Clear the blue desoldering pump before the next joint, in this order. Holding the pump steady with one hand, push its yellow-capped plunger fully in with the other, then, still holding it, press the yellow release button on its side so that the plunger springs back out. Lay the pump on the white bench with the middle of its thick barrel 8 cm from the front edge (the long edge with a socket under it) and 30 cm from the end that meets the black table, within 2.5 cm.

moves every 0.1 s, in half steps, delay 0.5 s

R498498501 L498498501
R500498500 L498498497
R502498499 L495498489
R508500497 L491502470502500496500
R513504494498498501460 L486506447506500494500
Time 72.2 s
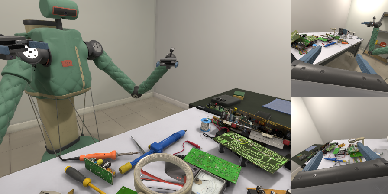C520 R414509379593507464464504407110e320622405 L532545527475507403403503525110e476627641

R520508487498496504460 L479510422510500491500
R528512481497492507460 L476514408518502483500e542476455
R539516479496488508460 L475516399523502477500e552466448
R544520475493486512460 L475518399525500476500e555458446
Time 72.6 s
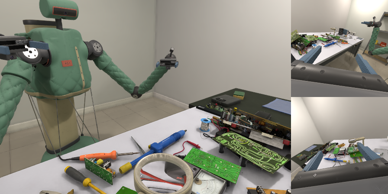C520 R416510379593507464464504407110e320622405 L531546524475508403403504525110e477626640

R547520473493484514460 L474518397526500475500e556454440
R547520473493482514470 L474518397528502474460e557452430
R548522475493480514500 L477518398530502473460
R548524475491480516500 L478518399528500474460
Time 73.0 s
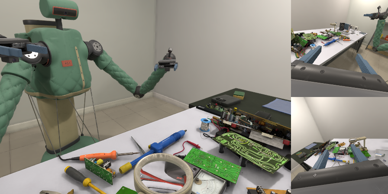C520 R422513375594511469469500405049e320621404 L527549505476522406404511527110e485622631

R548520475491482516500 L478516399528500474460
R548520475493482514500e519468475 L476516400528502474473
R548520475492482517500e528466474 L477516398528502474500
R548522475492482517500 L479516401526502475500
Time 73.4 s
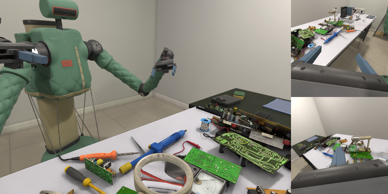C520 R433518368596520481482493402000e319615398 L522554482481545413408523532091e497612618

R548520475491480516500 L479514401528502474500
R547520473493480514500 L479512401528500474500
R545520474493482514500 L477512402527500472500
R547522473491482516500 L477514402525502473500
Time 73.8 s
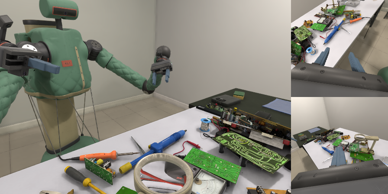C520 R444524362595531493497486401000e321607392 L517558459491565424414533539043e506600599

R545520474491482516500e549470484 L480514402526502475500
R545518474493484514500 L481514400528502474500
R540518478493486512500 L483520403526500475500e482434387
R537514480494490509500 L487528405525500476500
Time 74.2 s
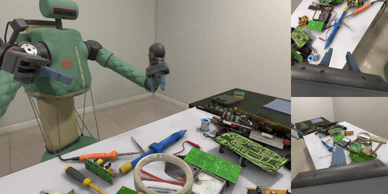C520 R453529356592540503512481402000e325601388 L513562440502578438420539546043e509591581

R529510485496494505500 L497542413522502478500
R520506491499496503500 L503556423516502484500
R513502494 L510560440509500489500
R508498497498500501500 L514560457e472506459
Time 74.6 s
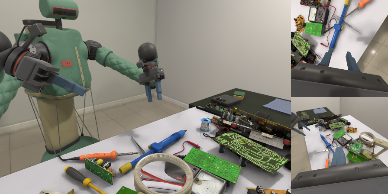C520 R464535349585551513528478407000e336592383 L509567415519588457430543557043e508574552

R503496501 L515546476501500497500
L509526492
L504512499
L501502502
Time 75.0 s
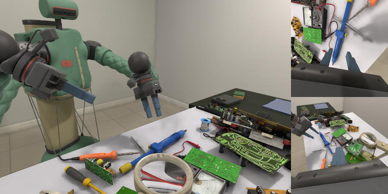C520 R469537346583554516532478408000e340590382 L509578398530590469436544563043e501568535

hold
hold
hold
R499496503
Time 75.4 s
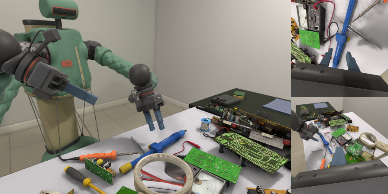C520 R470537346583554515532477408000e340589382 L512586394531590469437544564043e499569533

hold
R499492506 L499494506
L499492506
hold
L499496503
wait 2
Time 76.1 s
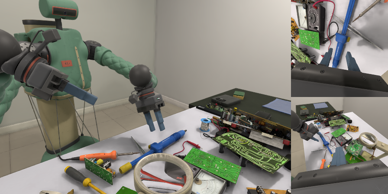C520 R470537346583554515532477408000e340589382 L512586394531590469437544563043e499569534

L500504500
L502514496
L507530488500502500500
L510542483
L514548481498502501500e482512481
L513548484
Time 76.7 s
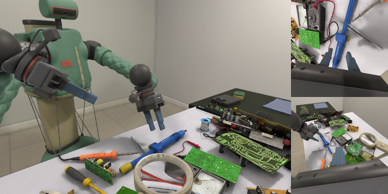C520 R470537346583554515532477408000e340589382 L512585394531590469437544563043e499569534

L512536489500500500500
L506522494
L502508499
L503506501500500500460
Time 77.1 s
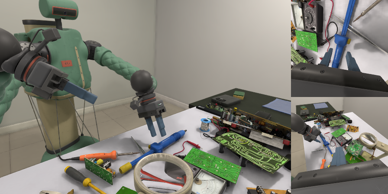C520 R470537346583554515532477408000e340589382 L514594391531590469437544564043e497572532

L503506501500500500460
R501498502 L503506501500500500460
L501504502497500499465
L499500503
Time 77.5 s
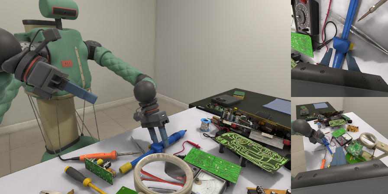C520 R470537346583554515532477408000e340589382 L516600389530590469437543564043e496573531

hold
L499500503500500500500
hold
hold
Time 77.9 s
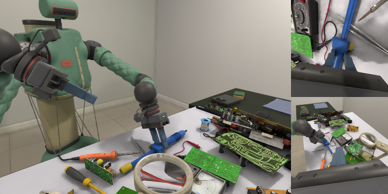C520 R470537346583554515532477408000e340589382 L516601389530590469437543565028e495573530

hold
hold
R502498503 L499494503
R506500506 L499484503
R515506512 L499462503495498503500
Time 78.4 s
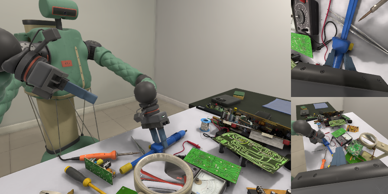C520 R470537346583554515532477408000e341589382 L516601389530590469437544564028e495574531

R525514519 L499440506491494508500
R541524528e536522517 L501424512485490513500e507488503
R554532534 L504420517478488517500e512496514
R560538535 L509424528476486521500e512510525
R557536534 L512432535476484521500e511518531
R546530529 L512442540478486517500
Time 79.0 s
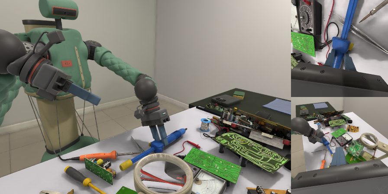C520 R473539348583554515532477408000e342590383 L516595389528590467435544562028e496573531

R535522523 L512452540483490514500
R522512514 L510468532490494509500
R510504508 L505482518493496504500
R503500505
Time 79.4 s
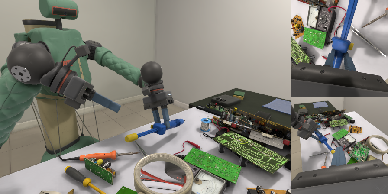C520 R484547354583554515532477408000e348594386 L518581393521587456424543549028e499573536

L499494503500500500500
hold
L499496503
R499494503
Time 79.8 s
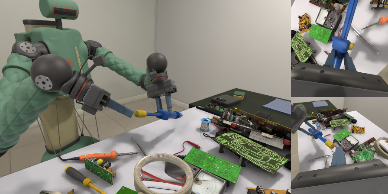C520 R491551357583554515532477408000e353597388 L520572400516583447417540539028e503577544

hold
hold
L498496501
hold
hold
